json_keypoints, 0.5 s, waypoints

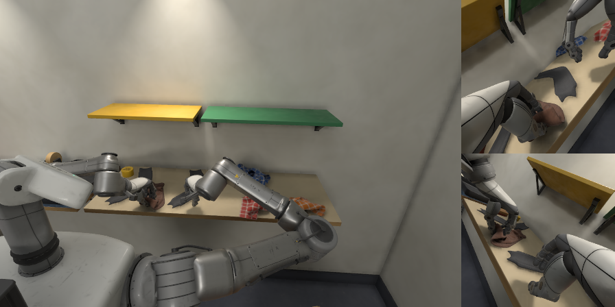R 523 -174 63, 30 16 -94, 82 46 34, 31, tips 15 27 134, 24 74 135, 6 75 135, -11 75 131. L 542 8 29, 25 -8 -96, -92 30 -27, 13, tips 16 -35 134, 24 -65 135, 6 -64 135, -11 -59 131. Base. Camera -238 -360 622, 91 4 -42, 5 -100 2
{"right": {"points": [487.1, -193.6, 175.7, 502.4, -185.8, 54.2, 544.3, -162.3, 71.7], "thumb": [14.7, 27.2, 133.8], "index": [24.4, 74.4, 135.0], "middle": [6.2, 74.5, 135.2], "ring": [-11.2, 75.2, 131.2]}, "left": {"points": [511.7, 17.8, 144.4, 526.9, 12.8, 24.4, 557.4, 2.9, 33.3], "thumb": [16.0, -35.2, 134.5], "index": [24.4, -65.2, 135.4], "middle": [6.5, -64.1, 135.2], "ring": [-11.2, -59.3, 131.4]}, "base": [0.0, 0.0, 0.000]}

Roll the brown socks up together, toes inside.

{"right": {"points": [487.2, -193.4, 175.5, 502.5, -185.7, 54.0, 544.4, -162.1, 71.6], "thumb": [14.2, 27.1, 133.8], "middle": [6.2, 74.6, 135.2]}, "left": {"points": [511.5, 11.2, 154.5, 517.4, 9.8, 33.6, 547.1, 2.6, 39.2], "thumb": [16.4, -36.8, 134.3], "index": [24.0, -65.0, 135.1], "middle": [6.5, -63.5, 135.1], "ring": [-11.3, -59.0, 130.9]}, "base": [-0.2, 0.0, 0.000]}
